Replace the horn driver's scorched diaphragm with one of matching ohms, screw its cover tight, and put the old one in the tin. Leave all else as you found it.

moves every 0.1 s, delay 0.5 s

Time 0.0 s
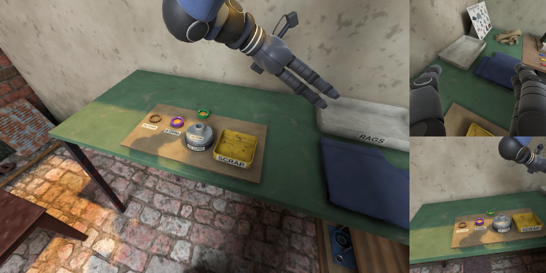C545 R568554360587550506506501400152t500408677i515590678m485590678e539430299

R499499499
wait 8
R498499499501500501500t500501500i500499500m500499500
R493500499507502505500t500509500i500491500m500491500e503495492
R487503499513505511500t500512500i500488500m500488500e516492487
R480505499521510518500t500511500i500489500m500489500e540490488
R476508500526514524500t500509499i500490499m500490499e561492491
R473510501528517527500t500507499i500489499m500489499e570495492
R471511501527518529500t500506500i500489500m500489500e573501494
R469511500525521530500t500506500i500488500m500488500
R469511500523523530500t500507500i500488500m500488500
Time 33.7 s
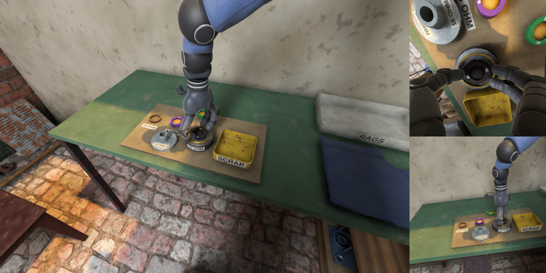C545 R496608365500600500564500577052t500462662i515537663m485536663e583461337

Rm500501500
hold
R499499499t500504497i500496497m500497497
Rt500505497i500495497m500495497
hold
Ri500497499m500496499
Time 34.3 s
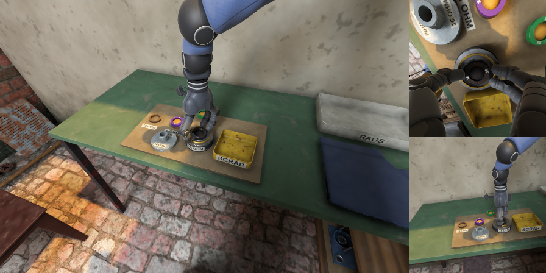C545 R496608365500600500564500577051t500462662i515536663m485536663e583461337

Rt500497501i500495500m500495500
Ri500495500m500495500
Ri500495500m500495500
Ri500495500m500495500
Rt500502499i500499500m500499500
Rt500504498i500498499m500498499
Rt500506498i500497498m500497498
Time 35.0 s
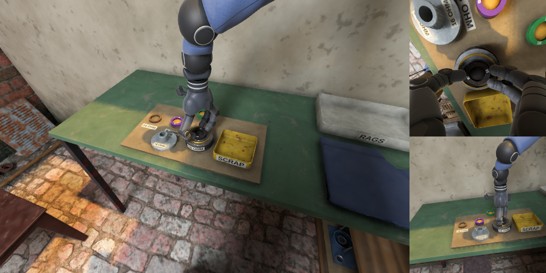C545 R496608365500600500564500577042t500465660i515530660m485529660e583461337

Rt500506498
Rt500506497i500495498m500495498
hold
R499500499
hold
hold
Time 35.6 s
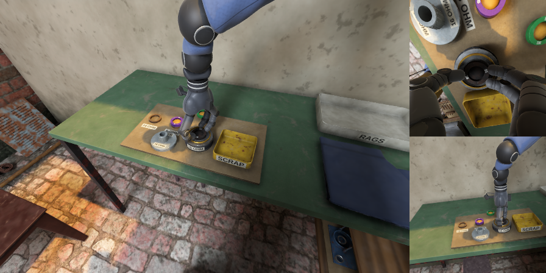C545 R496608365500600500564500577042t500464660i515528660m485528660e583461337

hold
R499493499
R501487498500501500500
R510481494500505500500
R521481489500510500500
R531486485500514500500
R537493483500516499500e537498484
R538498482499517499500e537500484
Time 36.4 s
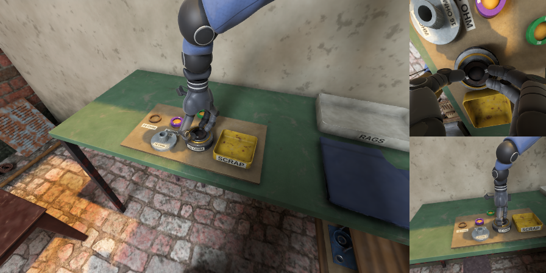C545 R496607365500600500564500577042t500464659i515528660m485528660e584460336

R537500482499517499500e537502485
R537504483500517499500e541511490
R535509484500516499500e545525500
R523515489500510500500e532527507
R510517495500505500500
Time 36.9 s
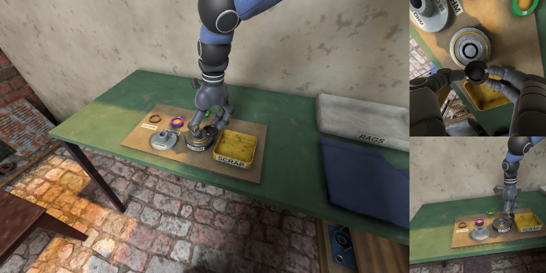C545 R510601359500600500579500561042t500464659i515528660m485528660e601457327

R501511498
R498503499
hold
hold
hold
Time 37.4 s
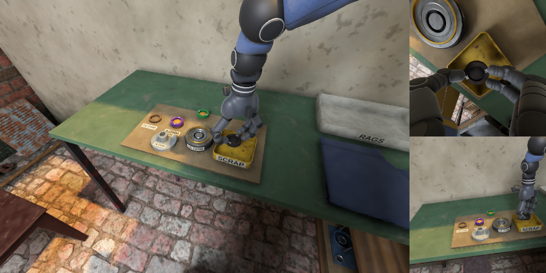C545 R526606352499600500592501539042t500464659i515528660m485528660e618466327

hold
R499499499
R499501499500499499500
R499503499
R499505500
